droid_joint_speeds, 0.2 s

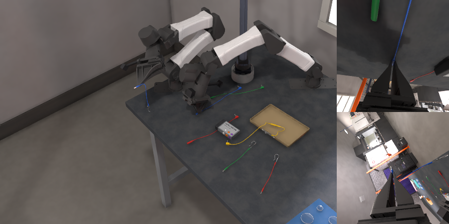R joints -50 -66 153 21 42 -88, 281 -415 220, 98 -2 -20, -18 25 -95, 4. L joints 72 47 63 47 98 18, 230 -193 14, 25 -32 -91, 79 62 0, 6. Camera 1558 -123 1343, -70 -11 -70, -6 99 -9

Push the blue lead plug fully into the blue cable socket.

[0.54, 0.05, 0.00, -0.08, 0.00, 0.00, 1.00, 0.00, -0.02, -0.31, 0.45, -0.04, -0.19, 1.00]
